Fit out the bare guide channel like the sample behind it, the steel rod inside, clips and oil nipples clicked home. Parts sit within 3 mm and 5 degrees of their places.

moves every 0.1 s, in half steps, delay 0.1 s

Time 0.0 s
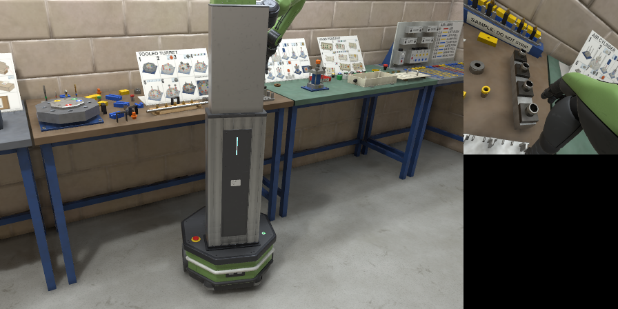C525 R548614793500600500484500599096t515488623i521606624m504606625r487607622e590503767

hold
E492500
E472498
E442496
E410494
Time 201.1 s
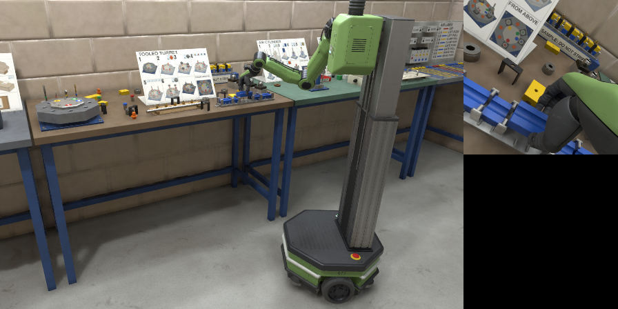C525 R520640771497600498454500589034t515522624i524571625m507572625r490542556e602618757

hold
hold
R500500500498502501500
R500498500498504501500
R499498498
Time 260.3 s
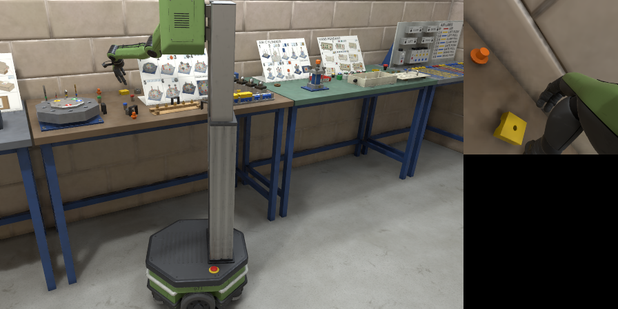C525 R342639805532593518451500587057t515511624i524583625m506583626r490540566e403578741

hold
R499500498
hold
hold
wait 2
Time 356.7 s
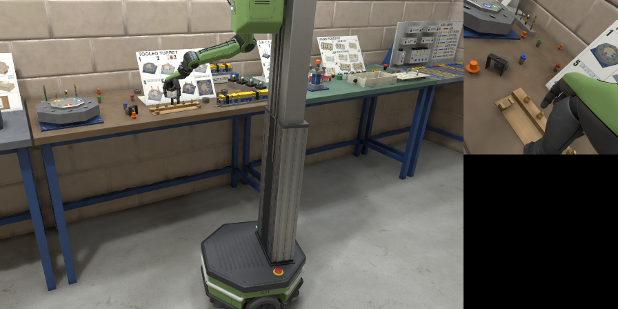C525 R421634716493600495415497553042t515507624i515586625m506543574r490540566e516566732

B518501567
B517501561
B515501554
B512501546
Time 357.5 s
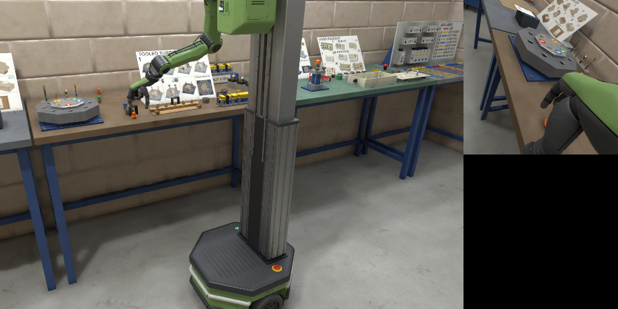C525 R391634676495600493403497526042t515507624i515586625m506543574r490540566e474566718

hold
hold
hold
hold
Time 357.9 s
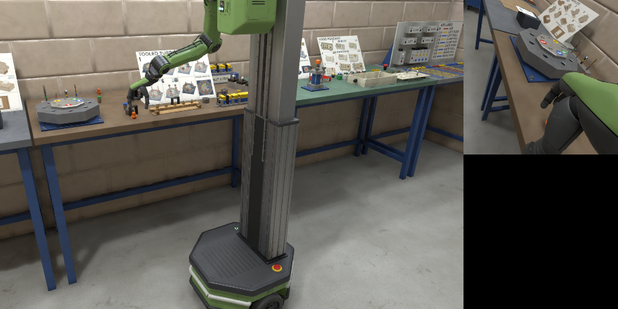C525 R391634676495600493403497525042t515507624i515586625m506543574r490540566e473566718

hold
hold
hold
R493494509498512500500
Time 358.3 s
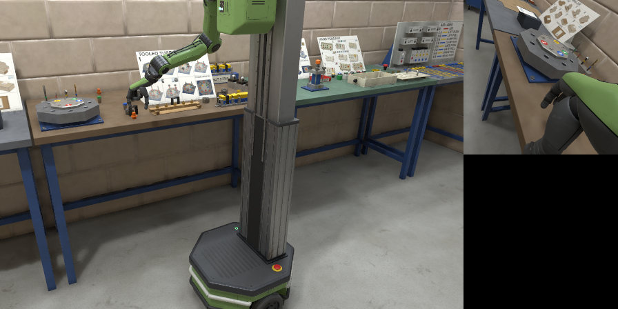C525 R390634675495600493403497525042t515507624i515586625m506543574r490540566e473566718

R486490520496528500500
R479490528494544499500
R475492535492556501500
R476492539490562503500
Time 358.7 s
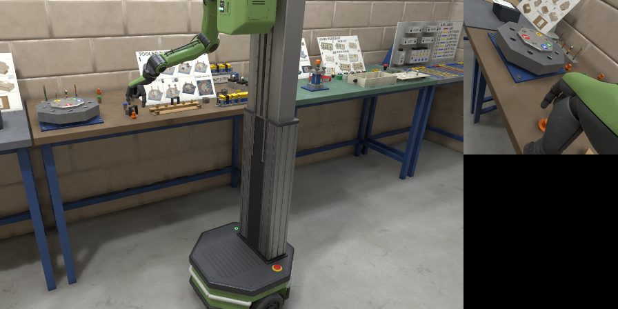C525 R387632680494599491412499547042t515507624i515586625m506543574r490540566e470566717

R476492541492564505500
R478494542492564505500
R480496540495564507500
R482498538495564507500
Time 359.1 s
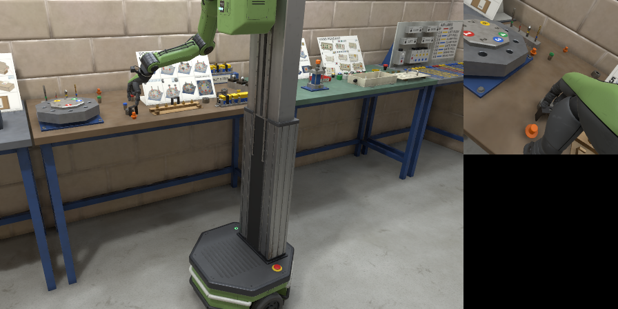C525 R382631688485598489444501583042t515507624i515586625m506543574r490540566e465568714

R482498538497564506500
R486498538499566506500
R488500535499564506500
R489502533501564508500
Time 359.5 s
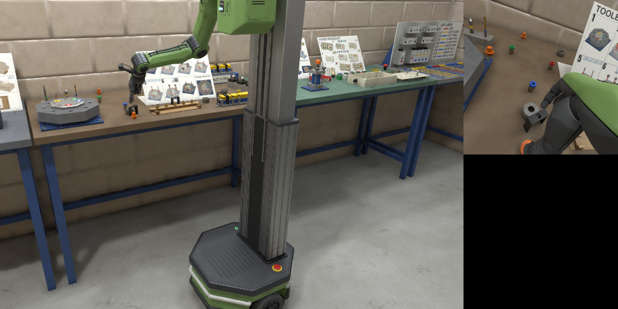C525 R378631696477597496489502599042t515507624i515586625m506543574r490540566e458571708

R493504531503564506500
R497508528504562504500
R502512524504558504500
R508516515504544502500
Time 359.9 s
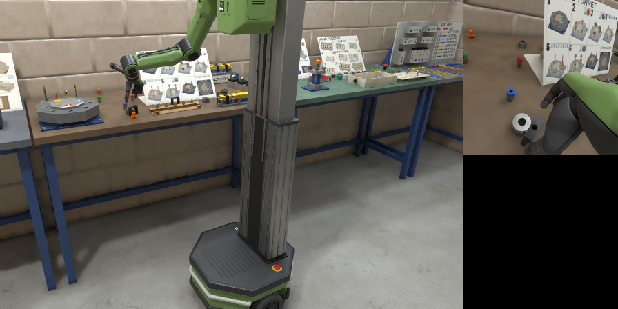C525 R377633703474596509535501594042t515507624i515586625m506543574r490540566e450573699

R509518509502530500500
R507512505502514498500
hold
R502500500500500500500
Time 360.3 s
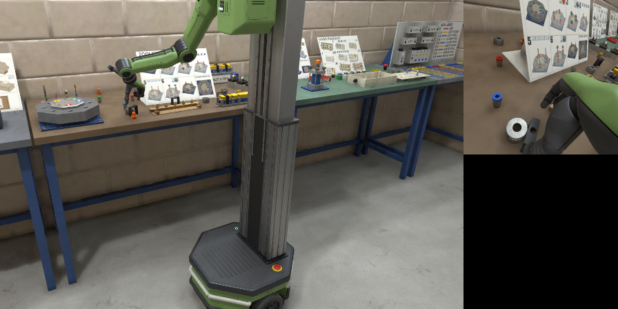C525 R378636705476596516552499585042t515507624i515586625m506543574r490540566e445573694

hold
hold
R496516500498494496500
R492534501493488491500t500503500i500497500
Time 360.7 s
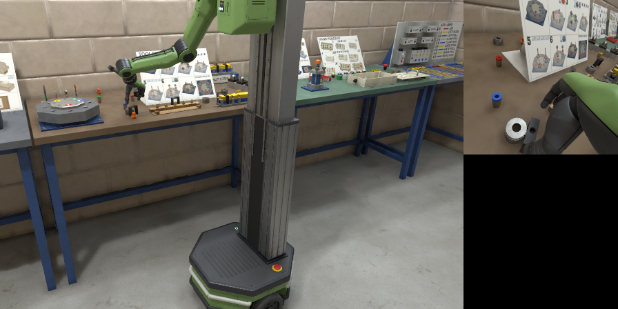C525 R378636705476596515552499585042t515507624i515586625m506543574r490540566e445573694

R494540501493490491500t500507500i500492500
R498534500495496492500t500502500i500497500
R498520500t500508500i500491500r500500499
Rt500499500i500502500r500500501
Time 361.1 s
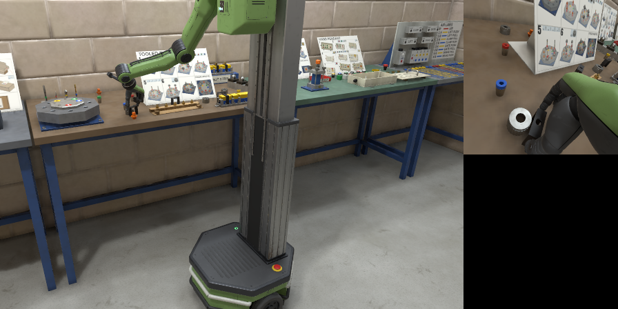C525 R377644705482598510547500588035t515512624i515581625m506543574r490540566e443574691

R500500498500500500500r500500501
Rt500502500i500496500
Ri500495500
Rt500505500i500495500
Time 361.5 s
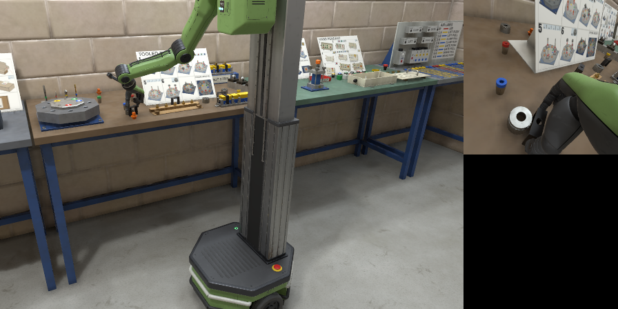C525 R377644705482598509547500588032t515514625i515578625m506543574r490540567e442574690

Rt499500500
Rt500511498i501488498m500500499r500500498
Rt502523496i503477495m500500497r500500497
R502498500t503532492i504470491r500500497
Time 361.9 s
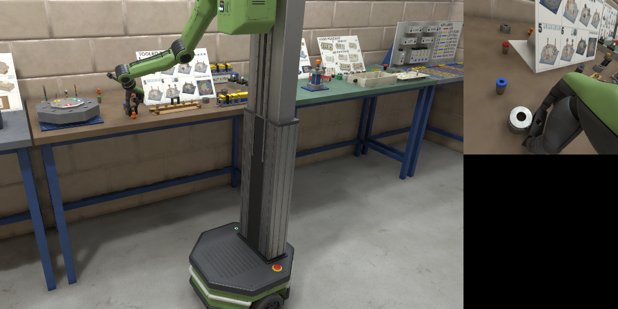C525 R377644705482598509547500588027t515516624i515575625m506543573r490540565e442574690

R502488500502498500500m500500497r500500497
R502474500504498500500t503533491i503469490m500500497r500500497
R504464502506500499500t503532491m500500497r500500497
R508458501506500499500m500500497r500500497
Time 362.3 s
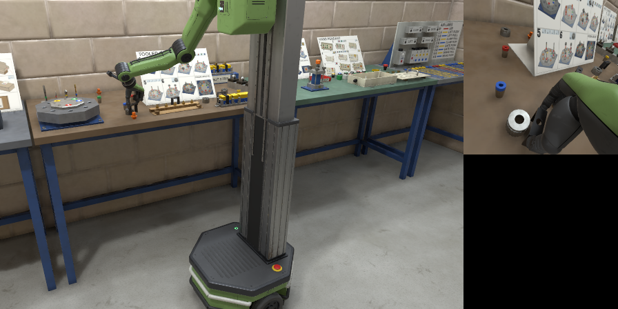C525 R378641705482598511547499588026t515517624i515574625m506543569r490540561e443573691

R510452501508500499500
R512448503508500499500m500500497r500501497
R513452505508500499500
R510462503506500499500
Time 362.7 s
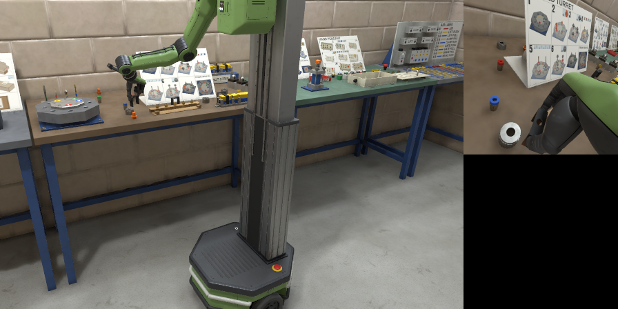C525 R380630706482597517547493588026t515518624i514574625m506543565r490541558e445572696

R508478501504500498500t502532491m500501498r500501499
hold
hold
Rm500501499r499501499
hold
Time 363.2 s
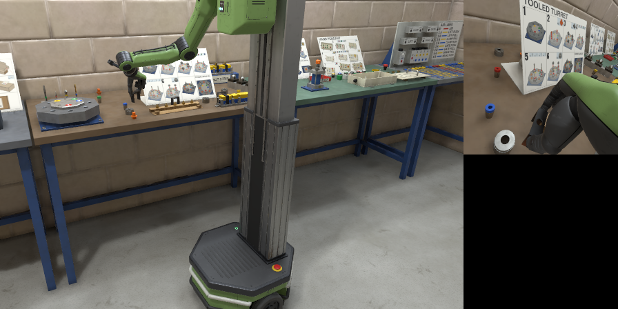C525 R381627706483597519546491588027t515518624i514574625m506544563r490542556e446571698

B498500494
B496500484
B492500472
R502500504 B489500462
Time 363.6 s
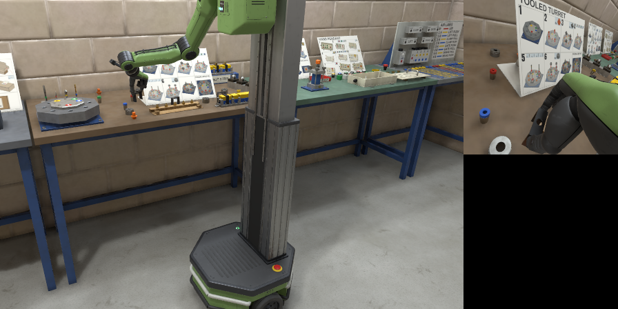C525 R384627711484597520549490587027t515518624i514574625m506545562r489543556e448571700

B486501452
B485501443
B483501436
R502500499 B481501431
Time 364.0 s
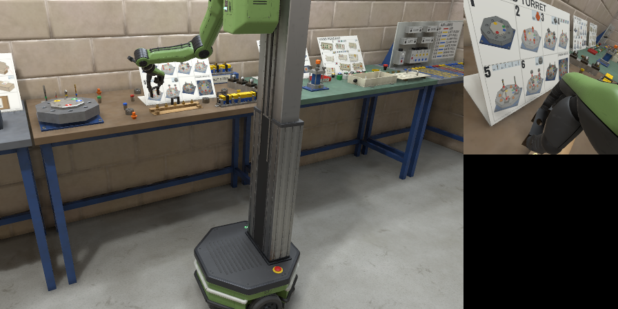C525 R404627734487597522562491578027t515518624i514574625m506545562r489543556e463571711

B479501426
B478502423
Rt501532491 B478502421
B478502422
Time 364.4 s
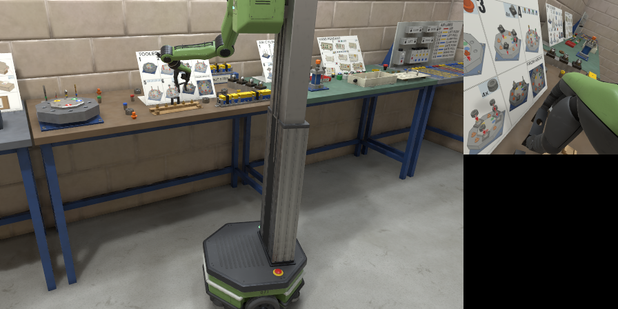C525 R438627760493597524578490562027t515518624i514574625m506545562r489543556e490571725

B479502425
B480502428
B482501434
B483501441
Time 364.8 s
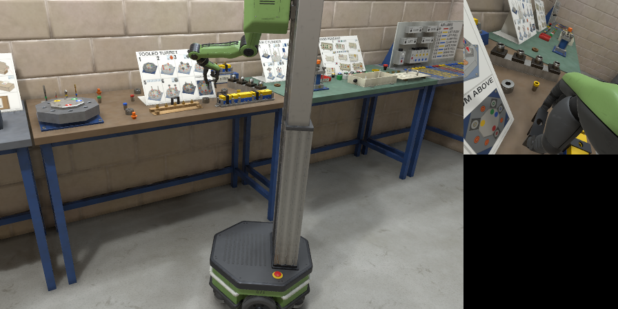C525 R477627778498597525590491543027t514518624i514574625m506545562r489543556e521571732

B486501448
B488501456
R499498499 B491501468
B494501479
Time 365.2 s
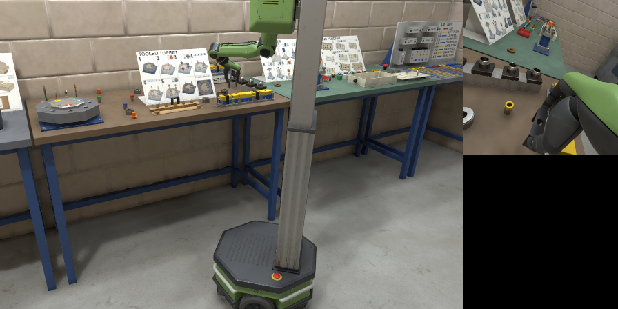C525 R505627785502597525595491529027t514518624i514574625m506545562r489543556e543571733

B498500490
R496498499
hold
hold
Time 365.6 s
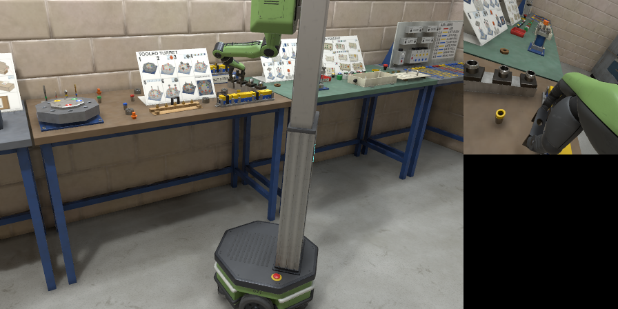C525 R509627786502597525596491527027t514518624i514574625m506545562r489543556e548571733

hold
R500496500500488503500
R496492499504472505500
R495490496504458508500
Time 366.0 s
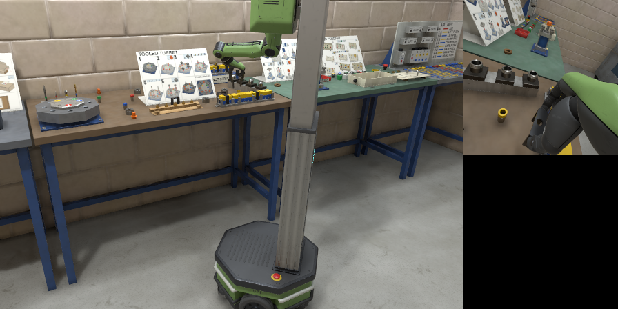C525 R508626786498597526593492536027t514518624i514574625m506545562r489543556e551571733

R495492494504446508500
R494494488502440507500
R493494482502438504500
R493496480502436501500
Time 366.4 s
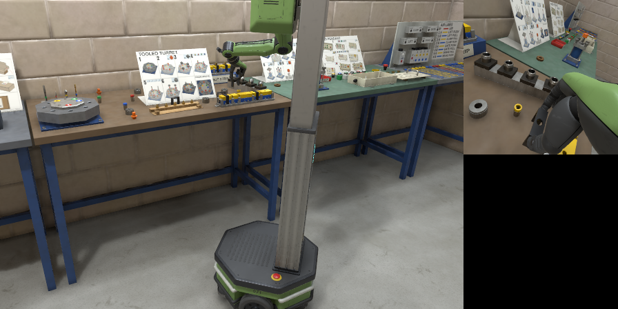C525 R507624784484596525574495567027t514518624i514574625m506545562r489543556e563568734

R493496477500434500500
R492498474500436497500
R492498471499436494500
R493500470498436493500
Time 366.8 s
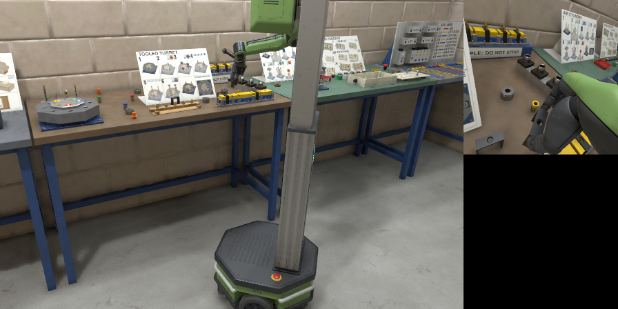C525 R505623779476596515534494594027t514518624i514574625m506545562r489543556e577559737

R494500468498438493500
R496502466498438493500
R496504466499438492500
R500508464496438492500
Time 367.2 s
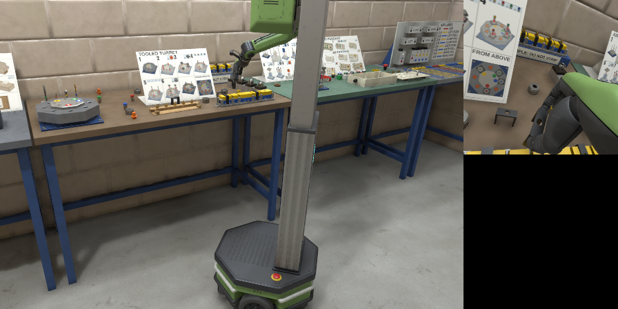C525 R504623771478597502487495599027t514518624i514574625m506545562r489543556e585547743

R502512464495444494500
R508518470494462498500
R510522480494478501500
R509516489496490502500
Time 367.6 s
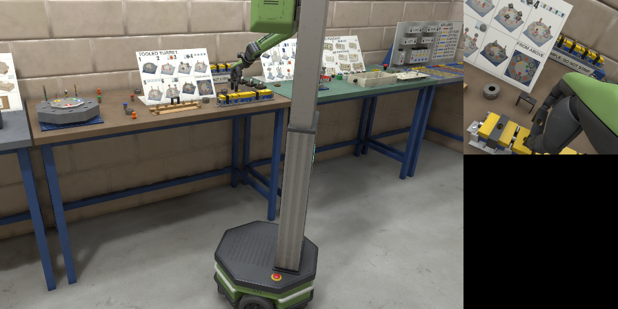C525 R505627764482598492454499589027t514518624i514574625m506545562r489543556e586538747

hold
hold
hold
R498502499
R496504499500502500500
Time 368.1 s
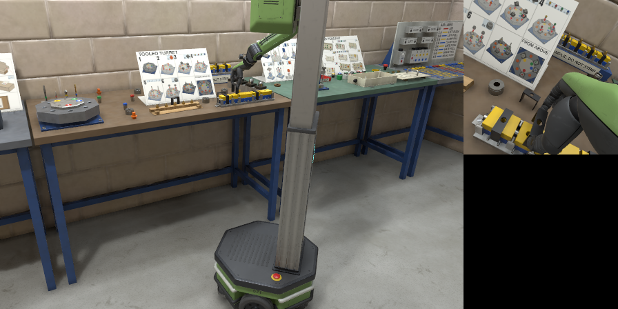C525 R506628763482598490451500587027t514518624i514574625m506545562r489543556e587538746

R496506499500502503500
R497508500
R497508500
hold
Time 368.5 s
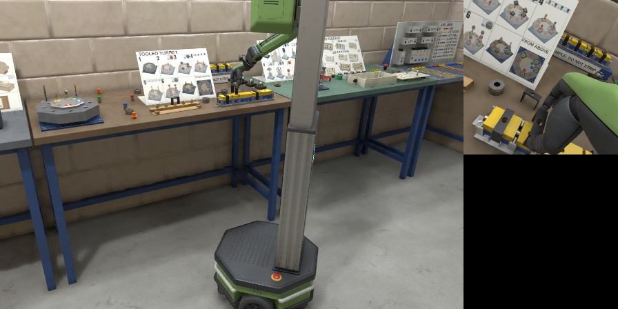C525 R505630763481598490452499588027t514518624i514574625m506545562r489543556e588541744

R500504500
R500504500
R500506500
R500506500
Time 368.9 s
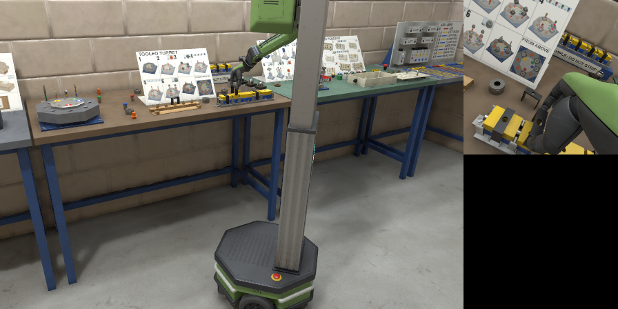C525 R505631763481598490452499588027t514518624i514574625m506545562r489543556e588543742

R500506497
R500508497
R500510500
R500512500501500498500
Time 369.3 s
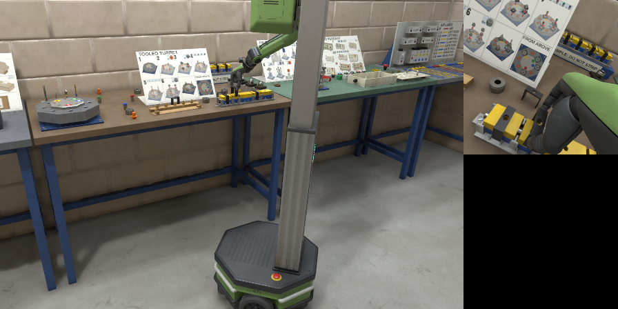C525 R505632763480598491452499588027t514518624i514574625m506545562r489543556e589545741

R500512500
R498510499
R498510499
R500512500
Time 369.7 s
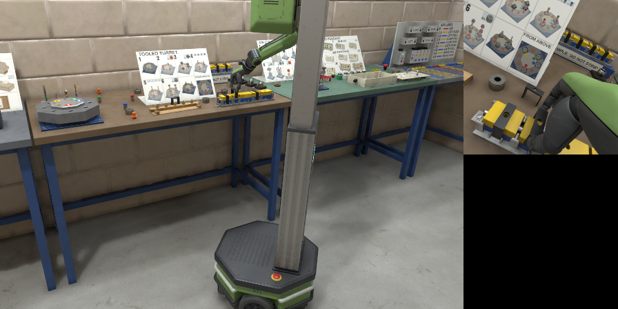C525 R505635763481598491452498588027t514518624i514574625m506545562r489543556e589549738

R500510500500500500500
R500510500t501532491i506468490
R498512499
R498512499
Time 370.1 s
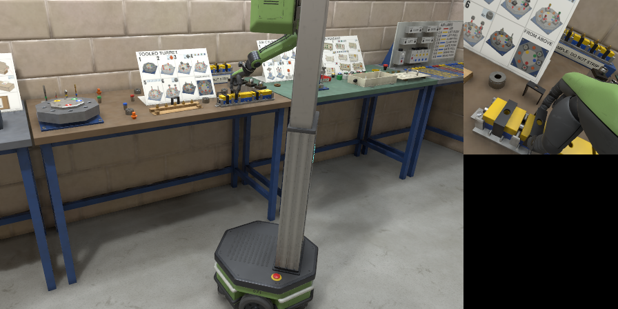C525 R505637763481598491452498588027t514518624i517574625m506545562r489543556e589551736

R500510500
R502510501
R500510503500500500500
R498508499
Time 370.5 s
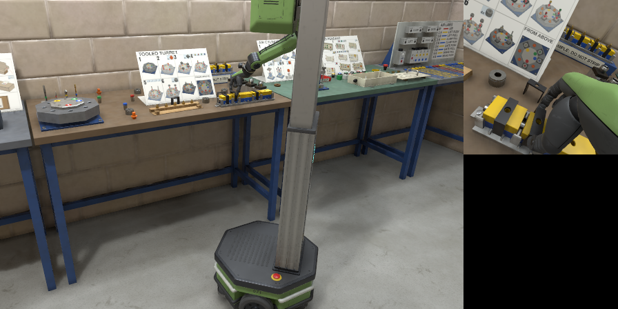C525 R505639763481598491453498588027t514518624i519574626m506545562r489543556e588553734

R497506498t502531491
R498508499
R500512500
R500514500t503531491i500468490
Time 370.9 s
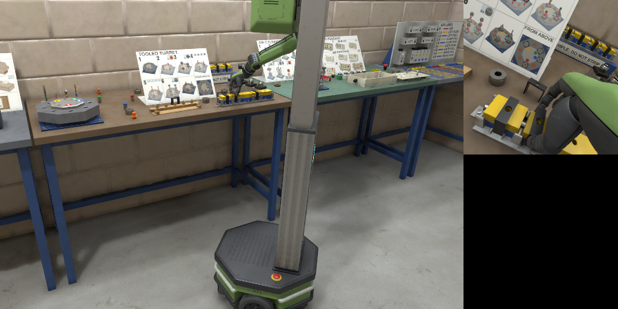C525 R505640763481598492453498588026t515518624i519574626m506545562r489543556e588555733

R500518500
R500522503
R499520502
R501516498
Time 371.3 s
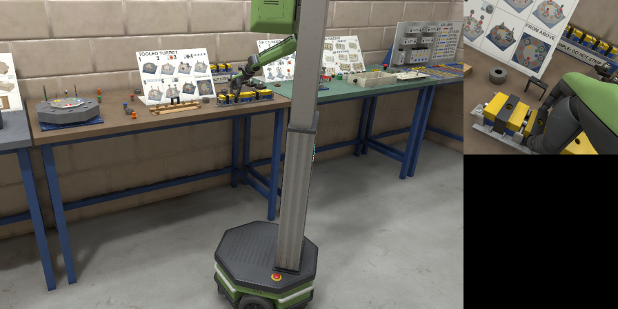C525 R505642763481598492452498588027t515518624i514574625m506545562r489543556e588557732

R500520500
R500524500
R500524500
R498502503500500500500
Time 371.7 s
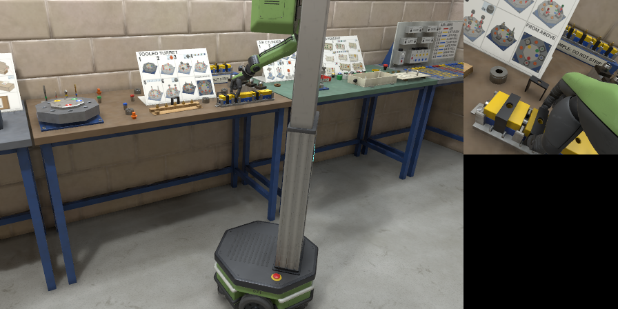C525 R505642763480598492452498588026t515519624i514575625m506545562r489543556e587557731

hold
hold
hold
R498506499
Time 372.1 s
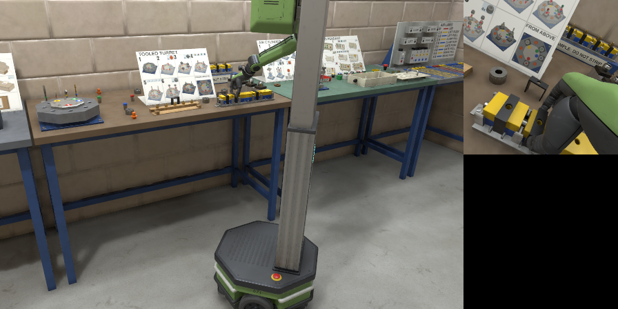C525 R505642763480598492452498588027t515518624i514574625m506545562r489543556e588556732

hold
R499500502
hold
R497502500
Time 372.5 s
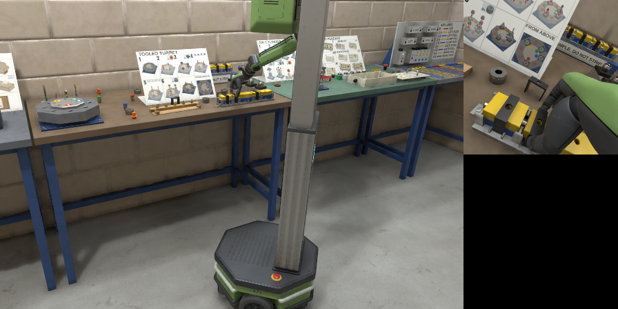C525 R505642763480598491452498588027t515517624i514574625m506545562r489543556e588556732

hold
hold
R500500500500500500500
hold
hold
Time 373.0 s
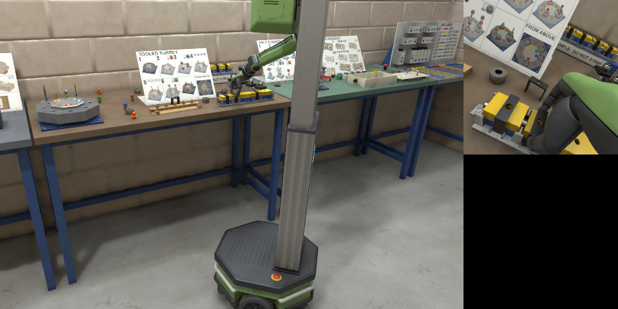C525 R505642763480598491452498588027t515518624i514574625m506545562r489543556e588556732

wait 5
Rt502525495i504477494
Rt500509499i501492499
Rt500499500i500501500
Rt500498500i500502500
Rt500497500i500503500
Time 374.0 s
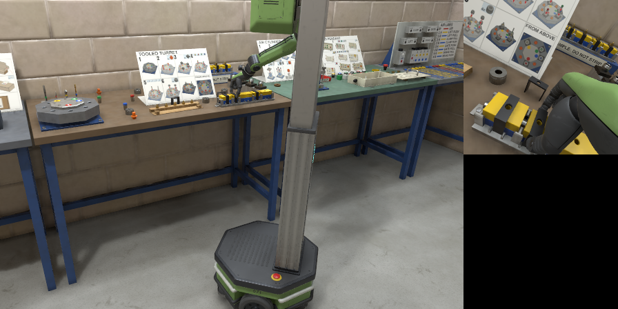C525 R505642763480598491452498588030t515516624i514576625m506545562r489543556e588556732

Rt500497500i500503500
Rt500496500i500505500m500499505r500498504
Rt500498500i501503500m500498507r501499505
Rm500498508r501499505
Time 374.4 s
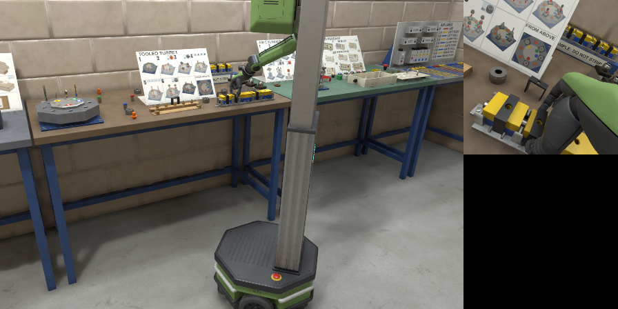C525 R505642763481598491452498588036t515512624i514580625m506544565r489541558e588556732

Rt500501500m500500506r500499506
R500496500t500497500i500504500m500501504r500499505
R501484498t500496500i500505500
R501472498501502498500t500496500m500500501
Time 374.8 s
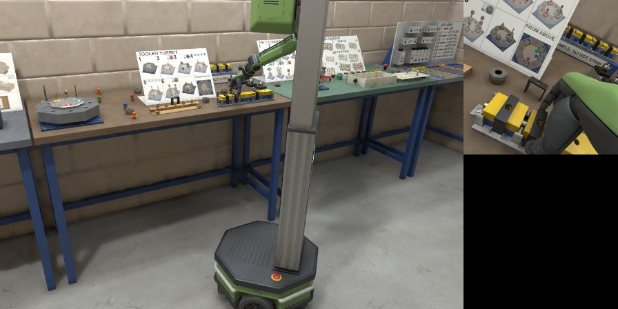C525 R505641763480598491452498588038t515510624i515583626m506544573r490540565e588556732

R501464498m500500501r500500501
R498464499500500500500
R500478497
hold
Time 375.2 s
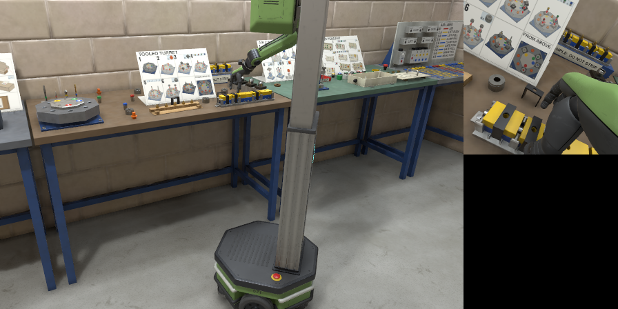C525 R505634763481598492452498588042t515507624i515586625m506544574r490540566e589549738

hold
hold
B504500504
B515500514
B526501524
